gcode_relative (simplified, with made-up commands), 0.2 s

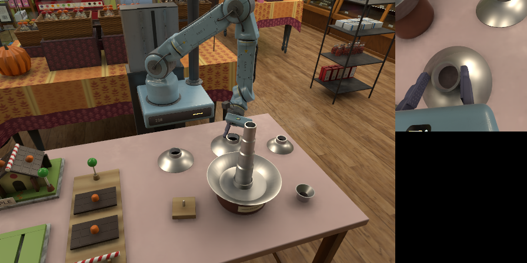R 409 183 47, 58 -58 -57, -71 -71 0, 63. Base. Camera 1188 -168 676, -78 23 -59, 29 96 0

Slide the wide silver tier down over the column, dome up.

G91 G1 X2.2 Y1.0 Z0.0 A0.0 B0.0 C0.5 S22.6
